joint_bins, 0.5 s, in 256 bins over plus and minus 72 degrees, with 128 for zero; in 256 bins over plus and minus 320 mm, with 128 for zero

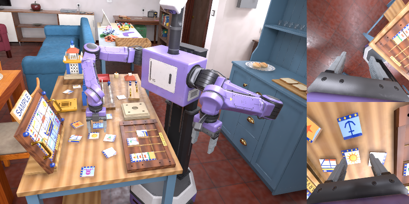R joints 99 33 67 100 -61 -84 36, 487 -103 48, 0 1 -100, -80 60 0, 67. L joints 122 104 74 128 -35 -136 -105, 339 420 192, 0 0 -100, -4 -100 0, 67. Torso joints 717. Base. Camera 979 725 733, -65 -59 -48, -70 71 6

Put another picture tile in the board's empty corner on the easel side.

127 128 128 124 129 129 124 181 128 128 128 128 128 128 128 182 128 128 128 128
